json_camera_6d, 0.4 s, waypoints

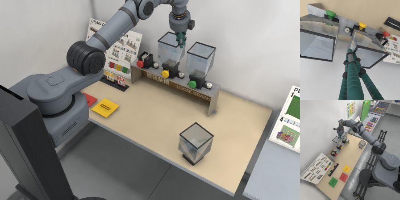R 163 -290 1443, 14 50 86, -87 47 -13, 9. Base. Camera 1164, -1 -72 -69
{"arm": {"position": [0.163, -0.290, 1.443], "rotation": [0.465, 0.729, -0.503, -0.874, 0.470, -0.126], "gripper": 0.009}, "base": [0.000, 0.000, 0.000]}

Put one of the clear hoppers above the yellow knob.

{"arm": {"position": [0.164, -0.285, 1.448], "rotation": [0.465, 0.731, -0.499, -0.874, 0.469, -0.127], "gripper": 0.000}, "base": [0.000, 0.000, 0.000]}
